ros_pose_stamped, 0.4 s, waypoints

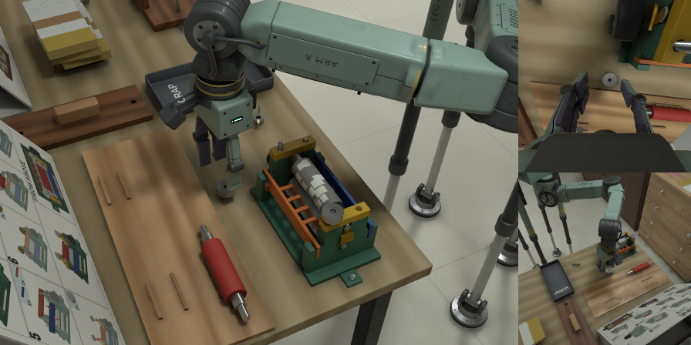R 735 -142 830, 0 0 -100, 31 95 0, 54. Camera 1224 328 1514, -54 -44 -72, -65 76 2
pose: {position: {x: 0.7354, y: -0.1419, z: 0.8302}, orientation: {x: -0.158, y: -0.987, z: -0.001, w: 0.000}}
gripper: {position: 0.0538}

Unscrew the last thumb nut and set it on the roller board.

pose: {position: {x: 0.7380, y: -0.1320, z: 0.8364}, orientation: {x: -0.157, y: -0.988, z: -0.001, w: 0.000}}
